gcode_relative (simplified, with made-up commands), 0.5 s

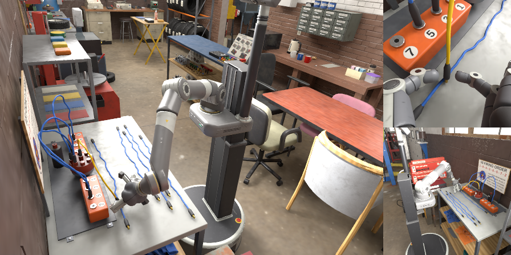R 654 326 44, 42 -55 -72, -77 -64 4, 30, tips 0 -28 158, 30 121 160, 0 25 160, -30 125 157. Base. Camera 764 1181 904, -39 -77 -50, -91 41 7

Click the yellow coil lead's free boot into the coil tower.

G91 G1 X6.6 Y-9.4 Z-13.3 A0.1 B-0.2 C0.0 S29.7
M100 (index) 0.0 1.6 -2.0
